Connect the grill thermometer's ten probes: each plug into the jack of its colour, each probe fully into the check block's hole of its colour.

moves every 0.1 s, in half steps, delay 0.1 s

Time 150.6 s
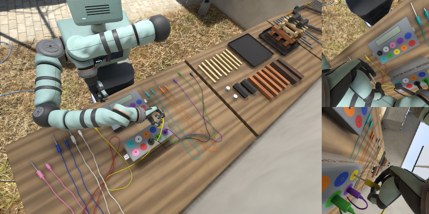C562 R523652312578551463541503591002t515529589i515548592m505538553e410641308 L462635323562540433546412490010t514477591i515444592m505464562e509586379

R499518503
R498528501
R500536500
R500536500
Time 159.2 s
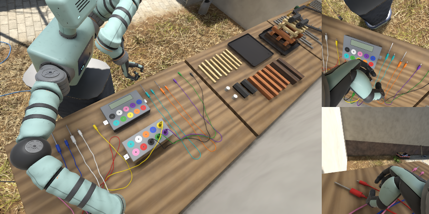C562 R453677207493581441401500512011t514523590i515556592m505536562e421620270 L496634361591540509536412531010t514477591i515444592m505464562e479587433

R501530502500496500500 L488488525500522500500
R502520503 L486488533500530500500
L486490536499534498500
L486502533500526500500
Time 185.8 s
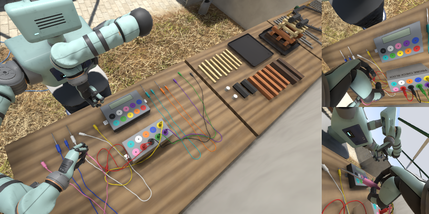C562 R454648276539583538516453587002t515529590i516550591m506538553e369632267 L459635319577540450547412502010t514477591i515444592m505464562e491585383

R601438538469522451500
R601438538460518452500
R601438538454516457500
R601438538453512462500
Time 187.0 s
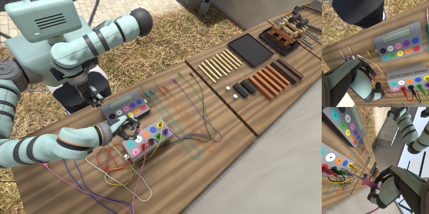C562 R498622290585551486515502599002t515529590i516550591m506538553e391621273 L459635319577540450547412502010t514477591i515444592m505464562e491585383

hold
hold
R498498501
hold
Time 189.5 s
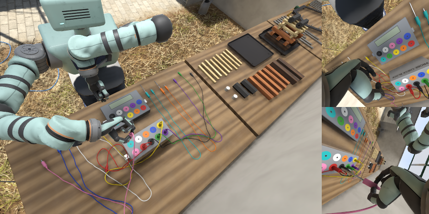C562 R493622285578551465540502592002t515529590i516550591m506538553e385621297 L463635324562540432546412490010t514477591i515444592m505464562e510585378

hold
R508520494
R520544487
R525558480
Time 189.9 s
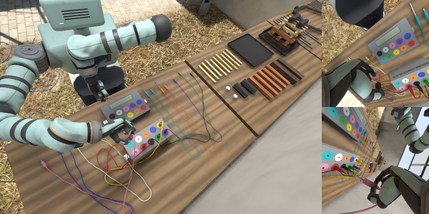C562 R494626284578551465540502592002t515529590i516550591m506538553e386622296 L462635324562540432546412490010t514477591i515444592m505464562e510585378

R524562481
R513550491
R503534501
R499516503
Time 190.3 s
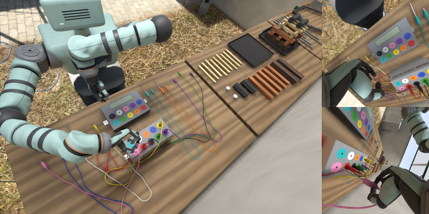C562 R498638280578551465540502592002t515529590i516550591m506538553e389629296 L463635324562540432546412490010t514477591i515444592m505464562e510585378

hold
hold
hold
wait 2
R498498504499500498500
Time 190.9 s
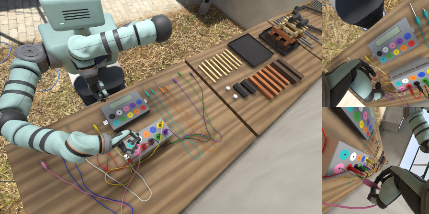C562 R498640280578551465540502592002t515529590i516550591m506538553e389631296 L463635324562540432546412490010t514477591i515444592m505464562e510585378

R497498502500500493500
R496498501500500490500
R496500501499500488500
R496502501502500489500
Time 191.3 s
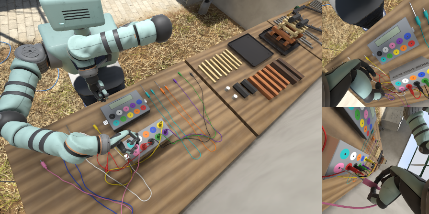C562 R498640280581547465540500592002t515529590i516550591m506538553e388633296 L463635324562540432546412490010t514477591i515444592m505464562e510585378

R496502501502500489500
R496504501500500490500
R499502503
R501502504
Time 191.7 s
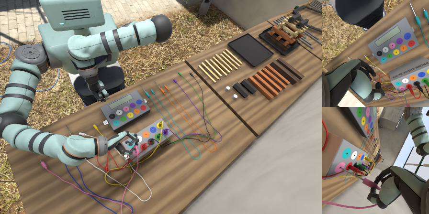C562 R497641280584541465540496592002t515529590i516550591m506538553e385638295 L463635324562540432546412490010t514477591i515444592m505464562e510585378

R501504504
R499506503
R499506503
R499504503
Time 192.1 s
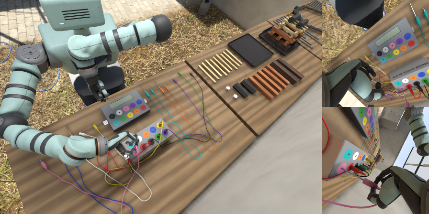C562 R497643280584541465540496592002t515529590i516550591m506538553e385639295 L463635324562540432546412490010t514477591i515444592m505464562e510585378

hold
hold
hold
R499502503498500501500t504521486i504480485
R499510503497500502500t504522485i504479484
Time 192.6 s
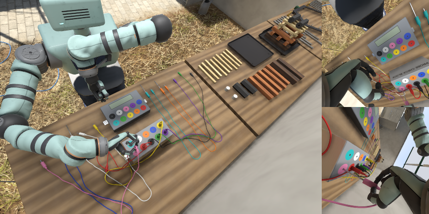C562 R497643280584541465540496592002t515529590i516550591m506538553e385640295 L463635324562540432546412490010t514477591i515444592m505464562e510585378

R502516503497500502500t504523484i505478484
R502518503497500502500
R499516503
R499510503
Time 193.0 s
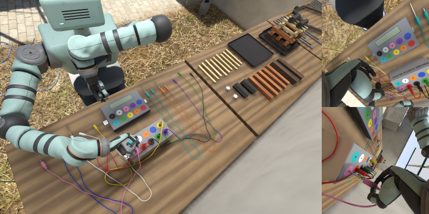C562 R497648280584542464540499592002t515530590i515549591m506538553e385641295 L463635324562540432546412490010t514477591i515444592m505464562e510585378

R499508503
R499508503
R501510502500498500500
R501512502
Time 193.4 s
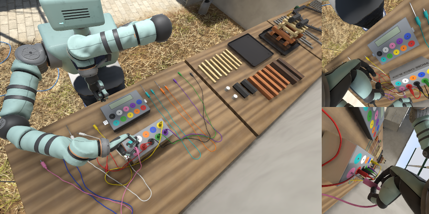C562 R497650280584542464540499592002t515530590i515549592m506538553e385642295 L462634324562540432546412490010t514477591i515444592m505464562e510585378

R501514502501498502500
R501522502
R501534502
R500542500
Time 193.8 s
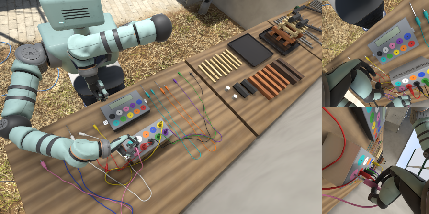C562 R497653280584542465538499592001t514530590i515550592m506538553e385644296 L462634324562540432546412490010t514477591i515444592m505464562e510585378

R502536499503498501500
R502528499
R501522502
R501522502
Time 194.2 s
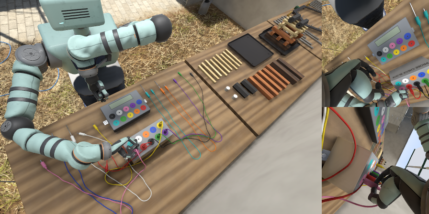C562 R497659280584542467538498593001t514530590i515550592m506538553e385647296 L462635324562540432546412490010t514477591i515444592m505464562e510585378

R501520502501500502500
R502518499
R502518499
hold
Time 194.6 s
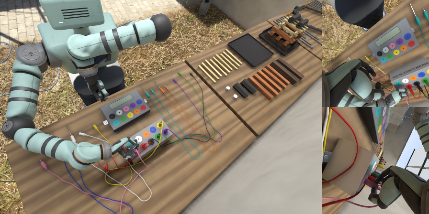C562 R497660280584542467538497593001t513530590i515550592m506538553e385648296 L462634324562540432546412490010t514477591i515444592m505464562e510585378

hold
R502506499502496503500t503512494i503487493
R502496499505494504500t501500500i500499500
Rt500499500i500501500
R500494500t500498500i500501500
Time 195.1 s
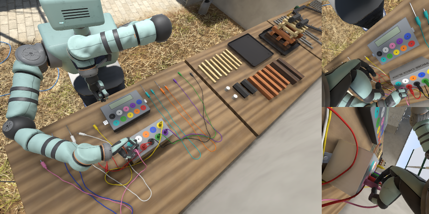C562 R497660280584545470535496593002t513530590i515551592m506538553e386648296 L463635324562540432546412490010t514477591i515444592m505464562e510586378

R487480506t500497500i500501499
R471466510501500502500t500497500i500501499
R438476508509502513500t500495500i499503499m500499503
R410494503518506526500t501496501i500503500m500500505
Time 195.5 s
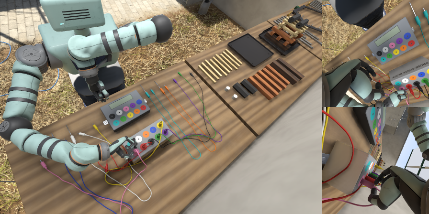C562 R494656280584546470536495593006t513527589i515553592m506538553e383646296 L463635324562540432546412490010t514477591i515444592m505464562e510585378

R406508496526508538500m500500505
R411516493533510545500m500500505
R419520492535510549500m500499504
R425520493535510549500m500499504
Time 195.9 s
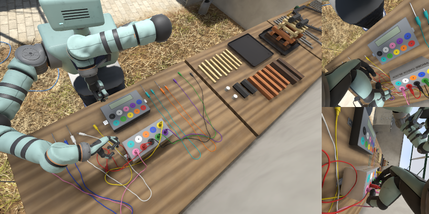C562 R474659279567570476543489589010t514524590i515556592m506537558e370638295 L462634324562540432546412490010t514477591i515444592m505464562e510585378

R429518492535512549500
R431520494535512551500
R432522496535510551500
R433522494534510550500
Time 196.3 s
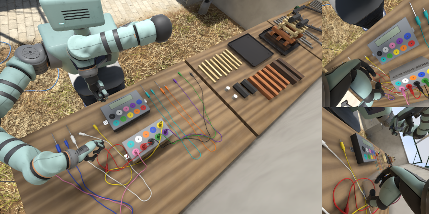C562 R457665278535593494556484581010t514523590i515556592m506536562e367631296 L462635324562540432546412490010t514477591i515444592m505464562e510585378

R433522494535512549500
R432524496535512549500
R429526495534510550500
R423528494534510550500
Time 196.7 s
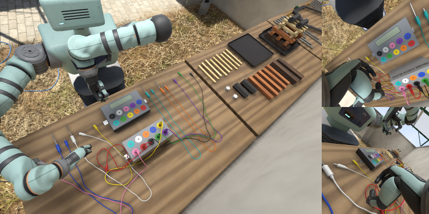C562 R440670277501598519568486572010t514523590i515556592m506536562e369629295 L462635324562540432546412490010t514477591i515444592m505464562e510585378

R419532495534510550500
R418534497531510546500
R431532501521508531500
R450526505512504518500
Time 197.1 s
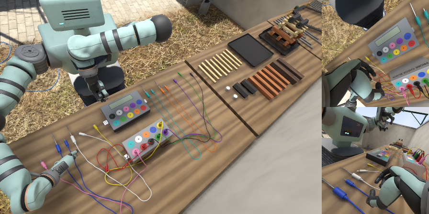C562 R422678276470585544577494563010t514523590i515556592m506536562e372631295 L462635324562540432546412490010t514477591i515444592m505464562e510585378

R473512506
hold
R501498504
hold
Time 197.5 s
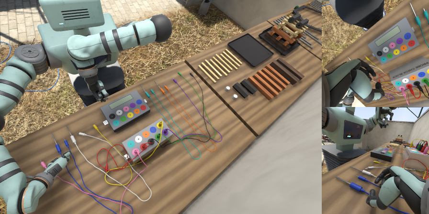C562 R415681276465579549579497561010t514523590i515556592m506536562e370632295 L462634324562540432546412490010t514477591i515444592m505464562e510585378

R499500506498500501500
R488512515494504499500
R478522525489506498500
R473526528492506498500
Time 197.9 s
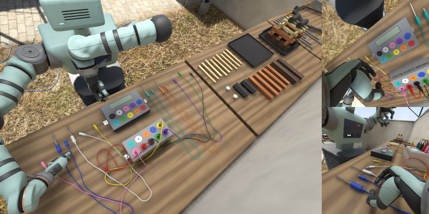C562 R414683277465580548579498561010t514523590i515556592m506536562e367633295 L463635324562540432546412490010t514477591i515444592m505464562e510585378

R474524530494504499500
R479514526
R486502522
R491502518
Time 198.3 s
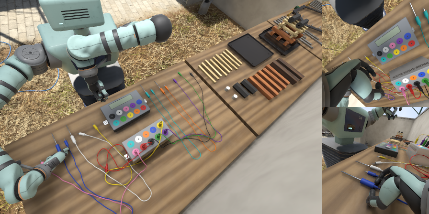C562 R408689283467583545581501558010t514523590i515556592m506536562e356633298 L462635324562540432546412490010t514477591i515444592m505464562e510585378

R493506514
R497504509
hold
Rm499500501
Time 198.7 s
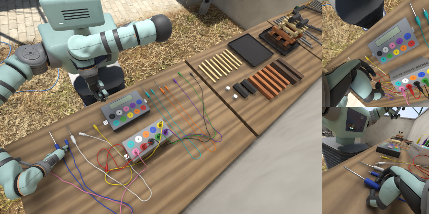C562 R407689285467583545581501558010t514524590i515555591m506536561e354633298 L463635324562540432546412490010t514477591i515444592m505464562e510585378

hold
R499502503499500498500t500499501m499501502
R501502504490500492500i499501501
R499502506479500487500
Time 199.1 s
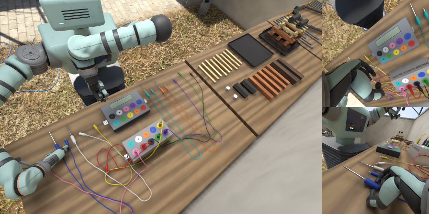C562 R407689285468583545581500558010t515524590i515555591m505536562e353633298 L463635324562540432546412490010t514477591i515444592m505464562e510585378

R499500506484500491500
hold
hold
Rm501500501
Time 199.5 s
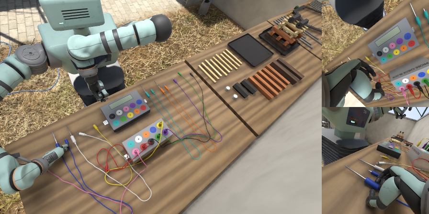C562 R407689285473589536581501558011t515523590i515555591m505537562e349632300 L462635324562540432546412490010t514477591i515444592m505464562e510585378

hold
Rt500503501i500498501
Rt500505500i500496500
Ri501495500m499500500
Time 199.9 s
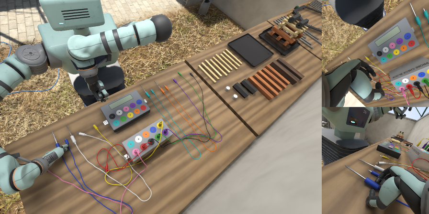C562 R407689285473589536581501558010t515523591i515555591m506537563e349632300 L462635324562540432546412490010t514477591i515444592m505464562e510585378

Ri501495500
Ri500499500
Rt499500499i500498499
R499502503t500507496i501492496m501500498
